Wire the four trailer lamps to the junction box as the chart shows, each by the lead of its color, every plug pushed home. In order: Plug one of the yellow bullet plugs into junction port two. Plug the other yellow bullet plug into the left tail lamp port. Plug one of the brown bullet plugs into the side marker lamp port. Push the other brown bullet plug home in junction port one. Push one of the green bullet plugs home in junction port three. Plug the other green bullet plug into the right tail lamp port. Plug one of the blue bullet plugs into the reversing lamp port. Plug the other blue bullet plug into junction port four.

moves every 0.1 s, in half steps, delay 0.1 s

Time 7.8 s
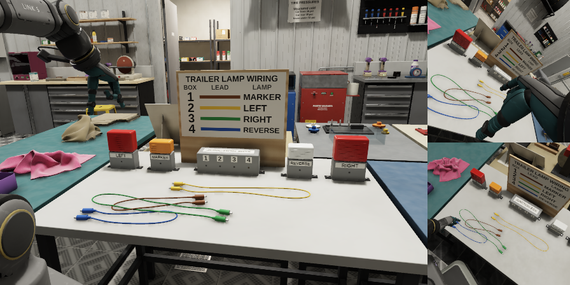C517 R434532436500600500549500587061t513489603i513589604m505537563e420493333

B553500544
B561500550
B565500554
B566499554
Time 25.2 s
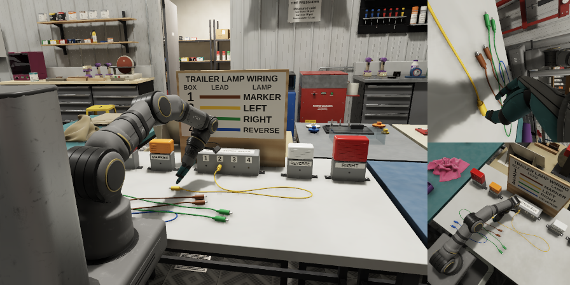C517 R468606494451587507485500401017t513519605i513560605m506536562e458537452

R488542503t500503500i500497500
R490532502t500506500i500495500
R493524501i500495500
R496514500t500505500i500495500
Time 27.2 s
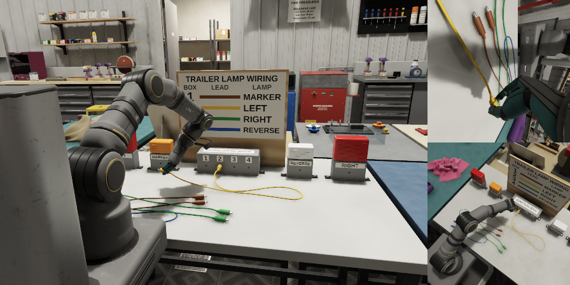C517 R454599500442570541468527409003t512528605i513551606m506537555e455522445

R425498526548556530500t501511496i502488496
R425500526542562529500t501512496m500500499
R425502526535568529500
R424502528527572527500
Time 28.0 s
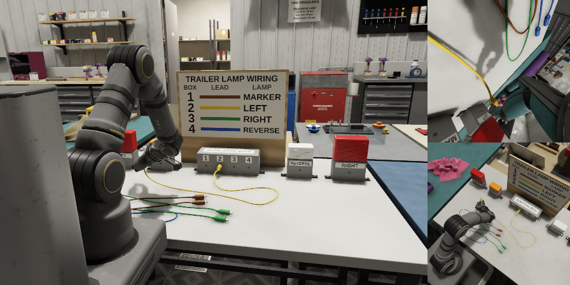C517 R431598511479533592412535467003t512529604i513551606m506537553e452508432

R417500533477574523500
R414500536465570519500
R410498539454564519500
R403500545446556518500
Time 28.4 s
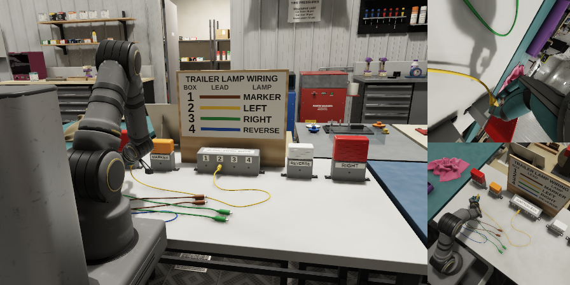C517 R419598517511543589403523501003t512529604i513551606m506537553e446505431

R399502549439548514500
R405512556436538511500
R420524567438528507500
R448532569448518508500
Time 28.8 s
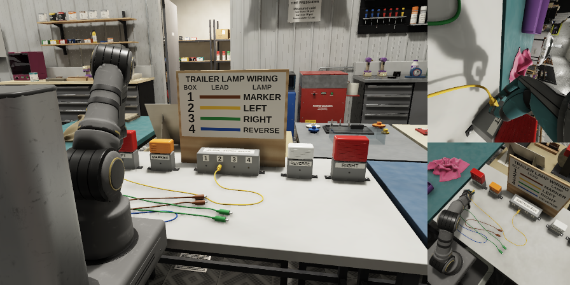C517 R404600524527570565404520519003t512529604i513551606m506537553e441508435

R472536562463510505500
R493530545479504504500
R501522527490502502500
R502512514t503511497
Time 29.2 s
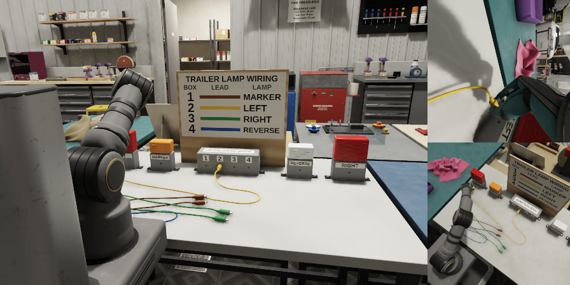C517 R399606533529583548405521521003t512529604i513551606m506537553e447524448

Rt503510498i501490497
Rt503506499i501493498
R500500500500500500500i501495498m500500501
Rt501506498m500500502
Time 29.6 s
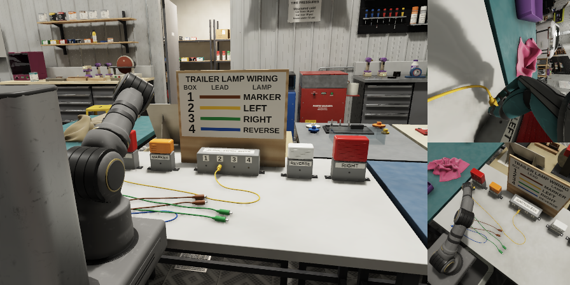C517 R399607534529583547405521521004t513528605i513551606m506537553e448526449

hold
R503498499
hold
hold
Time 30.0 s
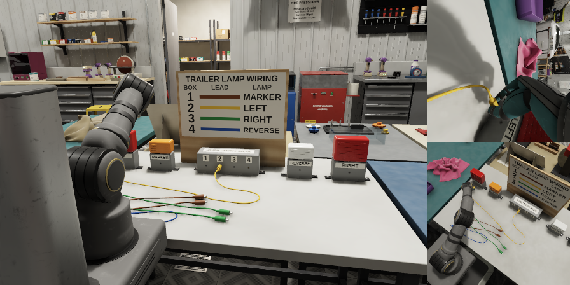C517 R399607534529583547405521521004t513528605i513551605m506537555e447527449

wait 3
R504498511497502501500
R506498520495504502500
R507496527493504501500
R507498527495504502500
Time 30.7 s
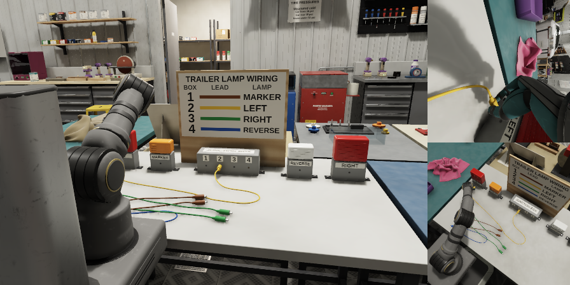C517 R399607535529584546405521522004t513528605i513551605m506537555e448528450

R506498525
R505498522t500507498i501493498m500500501
R505500518t500506499i501494499
R504498515500500500500i500494499
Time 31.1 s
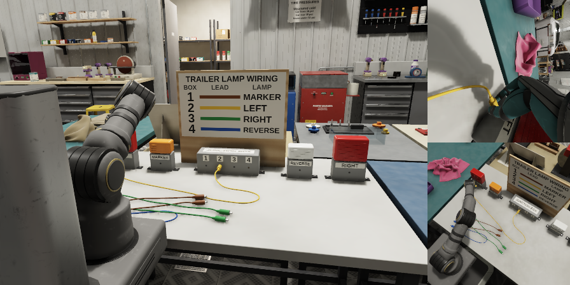C517 R400607539529585543405521523004t513528605i513551605m506537555e447532452

hold
hold
hold
Rt500508498i501492498
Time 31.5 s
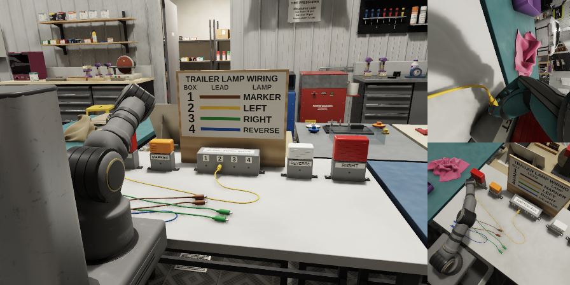C517 R400607541529585543405521523004t513528605i513551606m506537556e447533453

Rt500509497i501491497m500500499
Rt500510497i502490497m500500498
Rt500511496i502489496
Rt500512496i502488496m500500498
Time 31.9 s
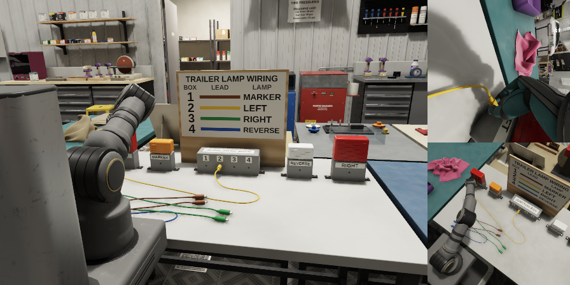C517 R400607541529585543405521523004t513528605i513551606m506537555e447533453

R503498503t501519493i503482493
R504498506t503527488i505475488
R505498509i505474487
R506498511t502527488
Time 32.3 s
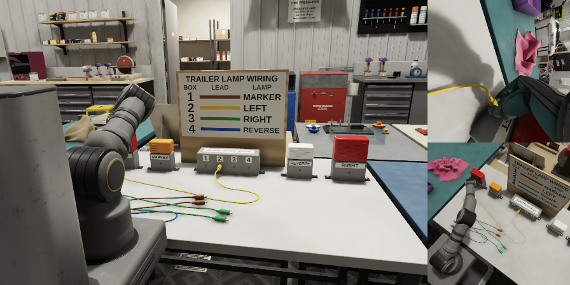C517 R400607541529585543405521523002t513529605i514550605m506537553e447534453

R510496513502500505500
R510496511502500514500
R513498510505500522500
R511500509507500529500e555530500
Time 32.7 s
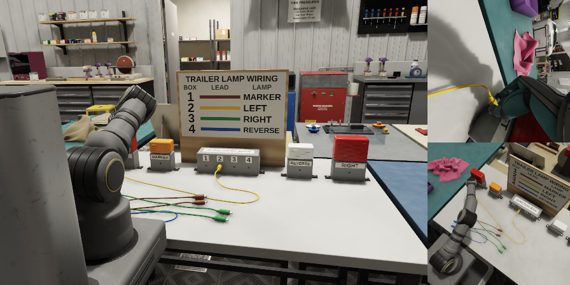C517 R401607542525586544404517522002t514529605i513550605m506537553e448535453

R513500510508502532500e560536498
R513502510508502532500
R515500511508502532500
R517500510508500532500
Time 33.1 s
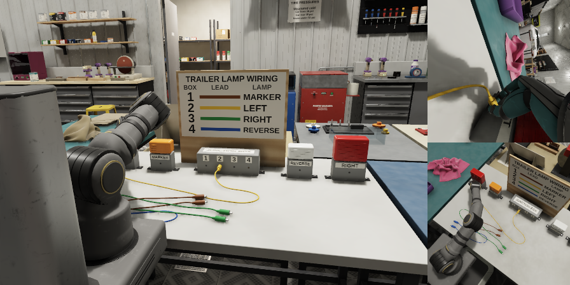C517 R401607542511588546403501523002t514529605i513550605m506537553e456539452

R517498510508500532500
R515496511508502532500e555564489
R512496512508502532500
R511500514507502529500
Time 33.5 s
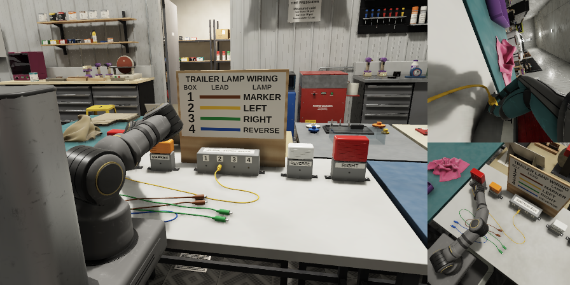C517 R401607543496587549404484522002t513529605i513550605m506537553e465546451

R510502511506502527500
R510502511505502524500
R509500510503502512500
R509500510500502496500
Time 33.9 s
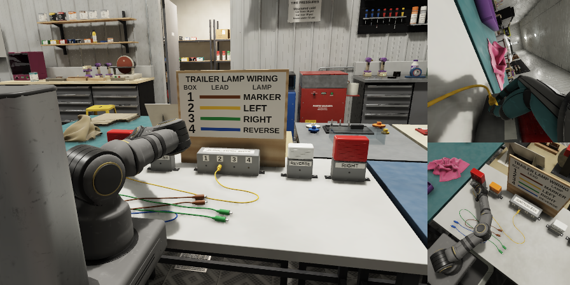C517 R402607543484584551407470522002t513529605i513550605m506537553e471556449

R508498512498502484500
hold
R509498510500502491500
Rt500527487
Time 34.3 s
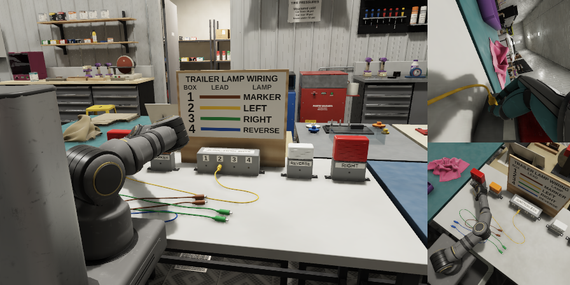C517 R402607543489586551406475522002t514529605i513550605m506537553e469553450

hold
hold
R505500504t499521492i504479491
R503498499t499507498i501493498
Rt500499500i500501500
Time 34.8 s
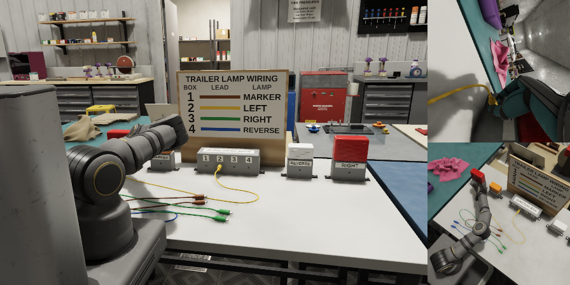C517 R401607543490586551406476522002t514529605i513550605m506537553e469553450

Ri500501500
R502500501t501498500i500501500
Rt500498500i500501500
Rt500494499i500504499m500500501
Rt499492500i500508499m500499504
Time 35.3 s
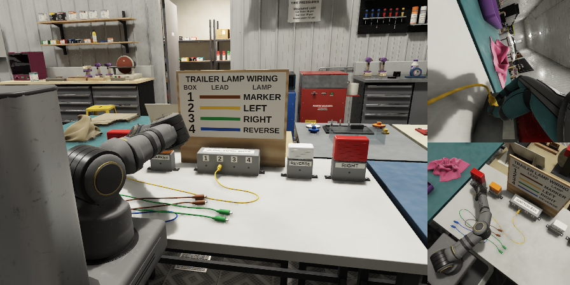C517 R402607543490585551406476523006t514527605i513553606m506537553e469552450

Ri500508499m500499503
Rt499496500i500504500m499499506
R498498499m499500505
Rm500500505
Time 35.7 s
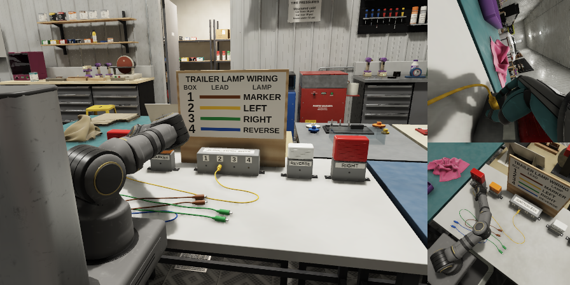C517 R402607543490585551406476523017t514520605i513561605m506536557e469552450

Ri500499500
hold
hold
R498478479
R500460456499496497500
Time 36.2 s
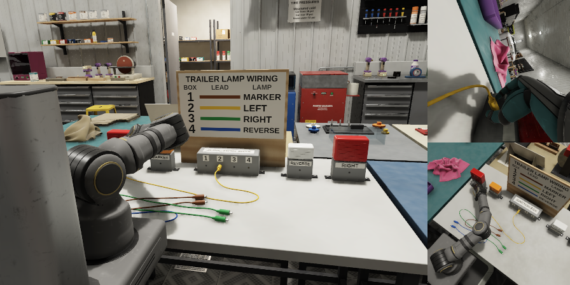C517 R401607543490585551406476523016t513519604i513560605m506536562e469552450

R513444427498484484500
R531444411496472470500
R551460409494458456500
R565476413492450448500
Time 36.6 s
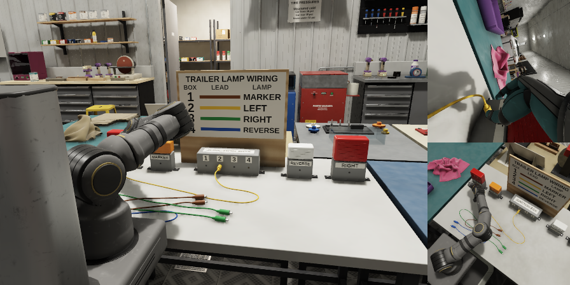C517 R403600535493586550403482517016t513519604i513560605m506536562e473543446

R574490423490444443500
R575496430488442444500
R574500437486442443500
R571500440483442444500
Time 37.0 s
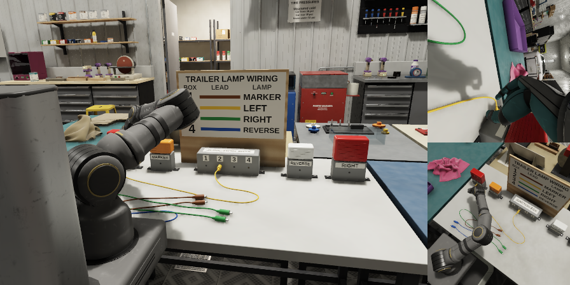C517 R413597521505589546401511489016t513519604i513560605m506536562e477535440

R570500441481442444500
R568500441479442445500
R567500442476442446500
R567500442471442448500
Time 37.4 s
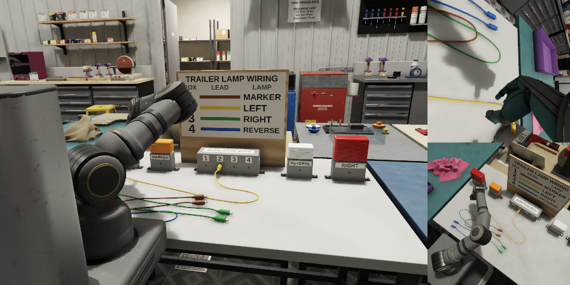C517 R424597512518589542417536458016t513519604i513560605m506536562e475531439

R567498442468444449500
R569498443464444449500
R570498441461446450500
R573500440458448451500
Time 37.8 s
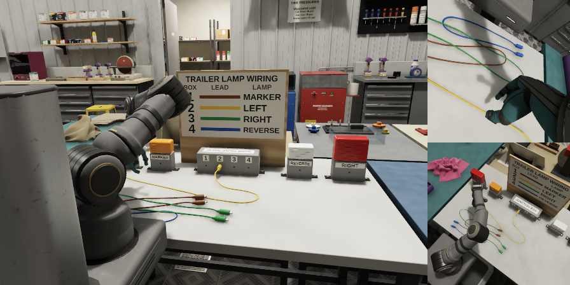C517 R435597502531588535446547430016t513519604i513560605m506536562e471528440

R576502438454452451500
R578502434450454454500
R582504429448458455500
R587508427444462458500e483492503
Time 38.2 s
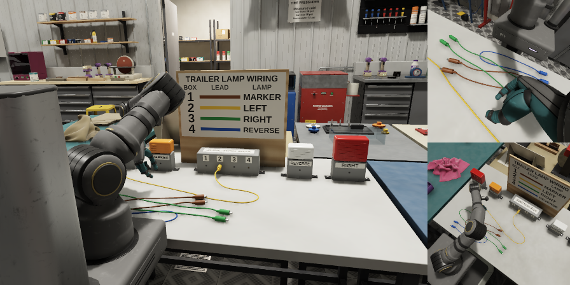C517 R447598492545586525479537410016t513519604i513560605m506536562e468526442

R593516428447468461500e481488503
R596524433449474466500e481490503
R584528450462482477500
R568528469474490484500
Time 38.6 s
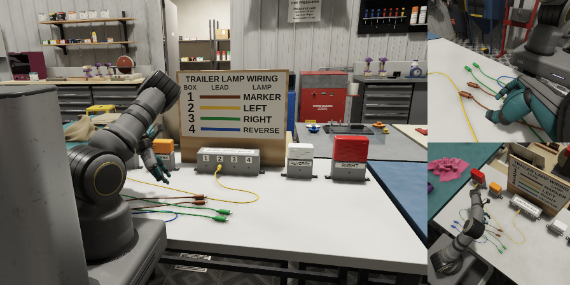C517 R461600480559580512503512401016t513519604i513560605m506536562e465524442

R544522485
R527514494
hold
R504502500498500499500
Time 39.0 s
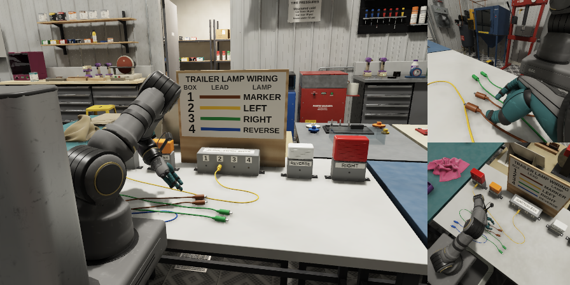C517 R471604476564577505508500400016t513519604i513560605m506536562e466526442

hold
hold
hold
hold
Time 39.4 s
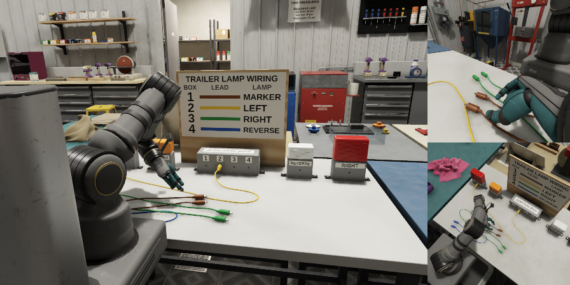C517 R471604476564576505508500400016t513519604i513560605m506536562e466526443

hold
R502500501
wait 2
R517510501
R534520502
R549530502
R554536502502498501500t500501500i500499500
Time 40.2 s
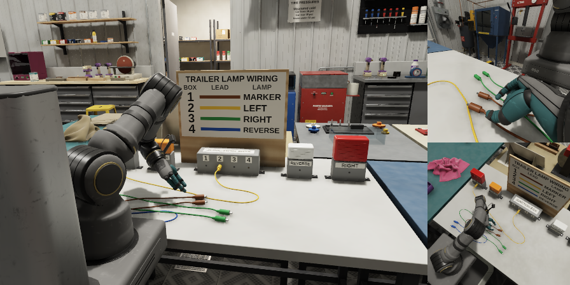C517 R474606476564576505508500400016t513519604i513560605m506536562e466527443

R548536501t500504499i500497499
R541534501t500502500i500499500
R528528501t500504500i500496500
R520524500t499503501
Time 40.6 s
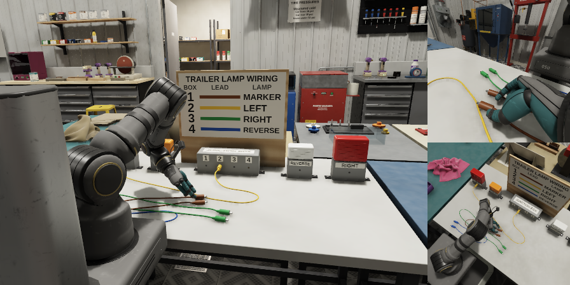C517 R481611477564577506509500400013t513522604i513558605m506536562e469529443

Rt499503500
R504508500t500504500i500496500
Rt500505500
Ri500496500
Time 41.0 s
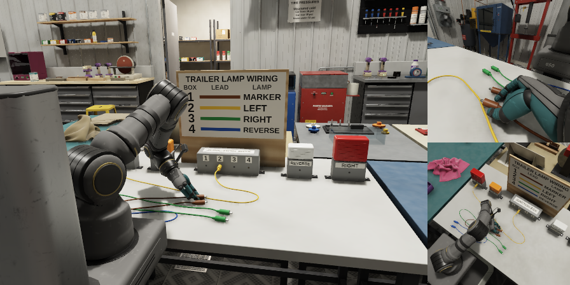C517 R483614477564577506509501400008t513525605i513554605m506536562e470531443

Rt499505500i500496500
Rt499505499i500496500
Ri500498499
Rt500507498i501494498m500500499
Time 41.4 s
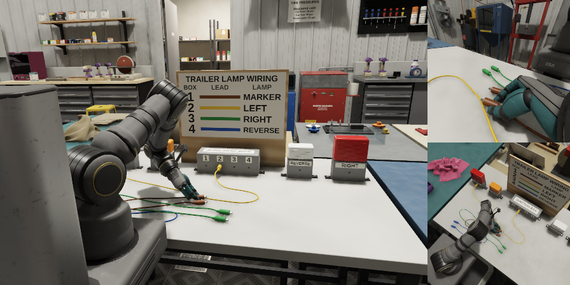C517 R483614477564576506509501400004t514528605i513552606m506536562e470531443

R497486501t500511496i501490496m500500497
R489458504
R470430517502488501500t500509497i501491497m500500497
R445414539504470500500t500505499i501494499m500500497
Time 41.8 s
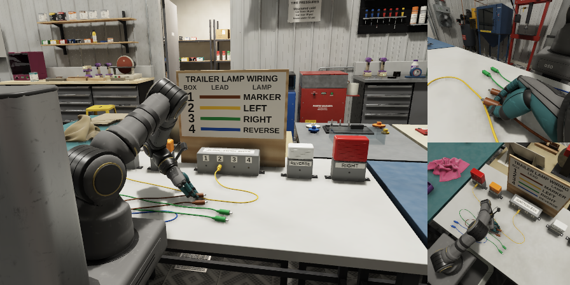C517 R482611477564577506509501400003t513529604i513552605m506536559e470530443

R425420561508448501500t500504499i501496499
R413440577510434502500m500500498e460464497
R412464584511424505500
R414482584510420507500
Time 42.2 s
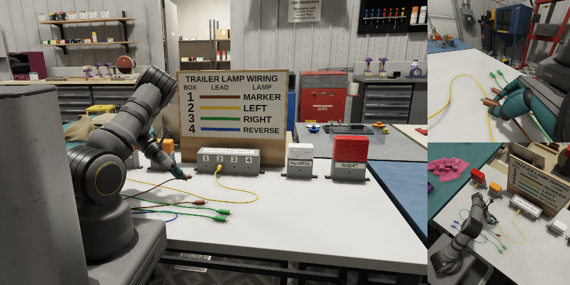C517 R471599487559576526535505406004t513528605i513552605m506536557e464522441

R417492583512418508500t500506499i500495499
R419498582511416509500t501507498i501494498m500501499
R419502582511416509500t501508498i501492498
R420506587509416510500t501509497i501491497m500501498
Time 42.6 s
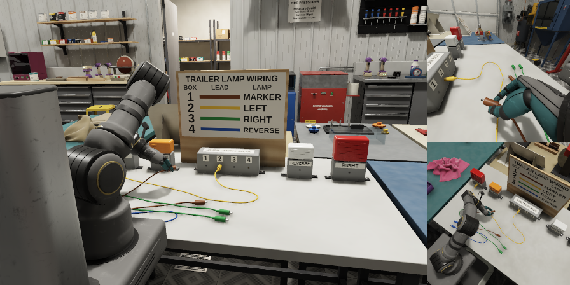C517 R457598501538576552571512431003t513529605i513552605m506537556e459520441

R424516593506420511500t501510497i501490497m500500498
R434530600506426511500t501511496e505528518
R454542593504440511500i502489497m500500498
R475548576503458508500
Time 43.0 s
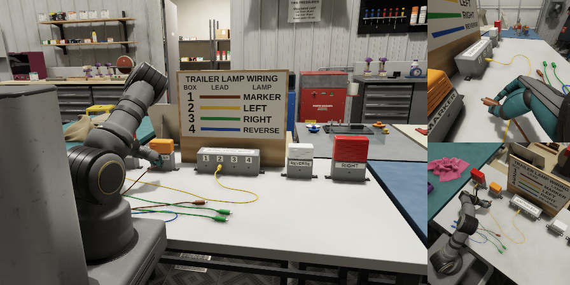C517 R444601517508576565593518467003t513530604i513552605m506537554e458520442

R491540555502476505500t501510497
R501528533
R503516517
R504506506502498501500t501507498i501493498
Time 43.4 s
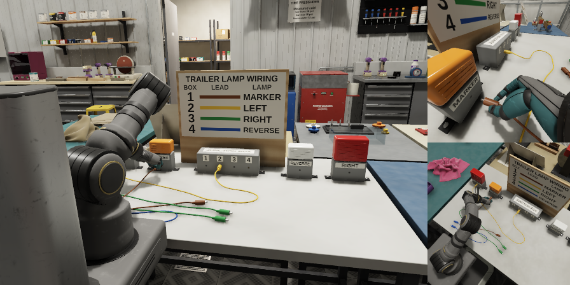C517 R441607526497575566596521481003t513529604i513552605m506538553e459526446

Rt500504499i500496499m499500501
Rm499500502
hold
Rm500500502
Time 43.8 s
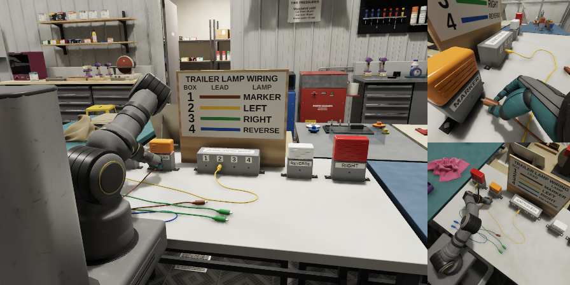C517 R442607526496575566596521481004t513529605i513552606m505537554e459527446

R502500501
R502498510500502500500
R502498521
R501498527503504499500
R503498528
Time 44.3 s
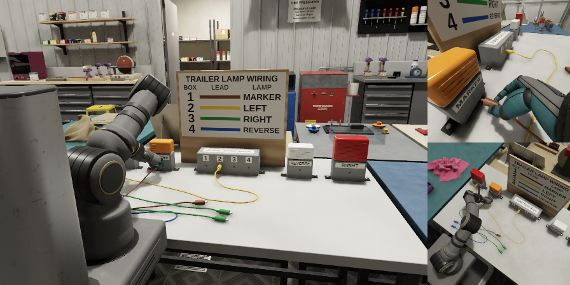C517 R442607528497575566596521481004t513529605i513552606m505537555e458527447

R503498523
R504498519
hold
hold
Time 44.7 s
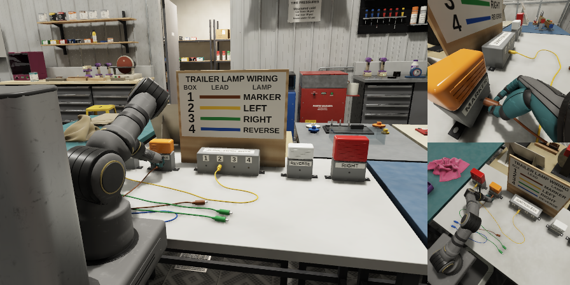C517 R442607531498574567596521480004t513529605i513552606m505537555e457530448

hold
R501500503t502506498i501494498m500500501
Ri501492497m500499500
Rt503508498m500500499
Rt503509497i502491497m500500498
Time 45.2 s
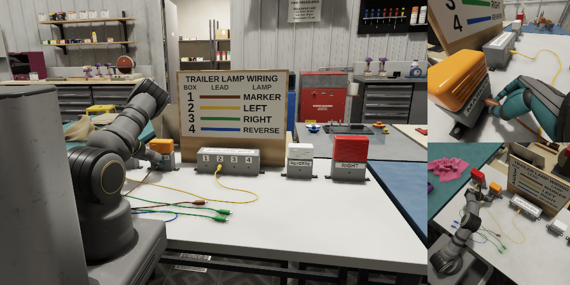C517 R442607532498574567596521480003t513529604i513552605m505537556e457530449

Rt502510497i501490497
R501498503t503517494i503484494
R502498505t504525489i505476489
R500498509
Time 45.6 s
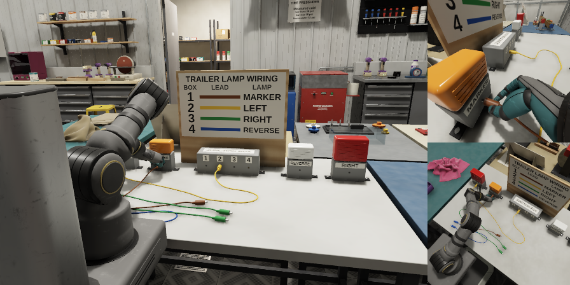C517 R442607532498574567596521480003t513529604i513551605m505537554e457530449

R501500512i505476488m500501499
R501498513498500495500
R501498512498500486500
R500498511495498476500
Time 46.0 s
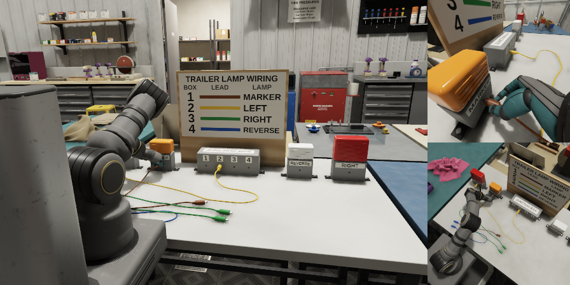C517 R442607533498574567596520480002t513530604i513551605m505538553e456531449

R501500512495498472500
R500502511494500469500
R499504513496500470500
R495504511494500469500
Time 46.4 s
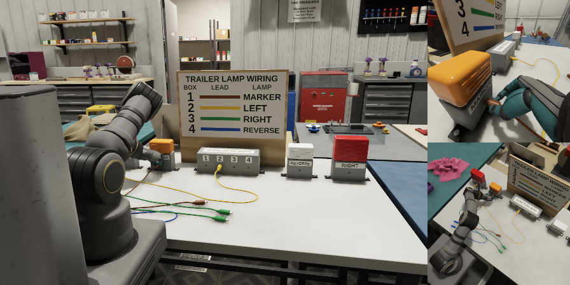C517 R442607533508576565598507480002t512530604i513551605m505538553e452532451

R494502513495500467500
R494498513495500467500
R497498512495500467500
R501500512496498470500
